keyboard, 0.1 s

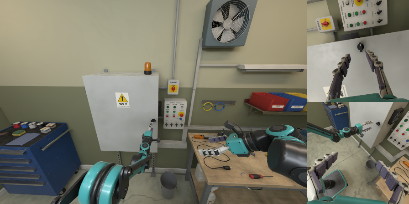R 246 377 377, -59 63 51, 72 11 68, 116. L -16 539 760, 16 0 99, 6 100 -1, 50. Camera 1791, 0 37 93, 100 0 0

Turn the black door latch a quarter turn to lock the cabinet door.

L> f1 w8 q2
